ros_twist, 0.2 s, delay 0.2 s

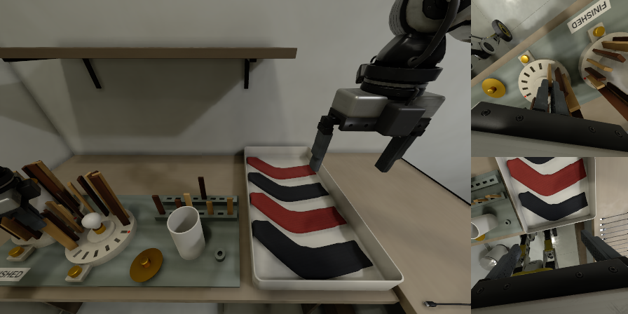R 353 -197 375, 0 0 -100, 0 -100 0, 110. L 345 502 184, 0 0 -100, 70 71 0, 7. Base. Camera 128 2 546, 82 2 -58, 2 -100 0

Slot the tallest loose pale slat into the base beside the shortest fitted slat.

right_twist: {linear: {x: 0.000, y: 0.000, z: 0.000}, angular: {x: 0.00, y: 0.00, z: 0.00}}
right_gripper: {position: 0.110}
left_twist: {linear: {x: -0.001, y: 0.001, z: -0.026}, angular: {x: 0.00, y: 0.00, z: 0.00}}
left_gripper: {position: 0.000}
cmd_vel: {linear: {x: 0.000, y: 0.000}, angular: {z: 0.00}}
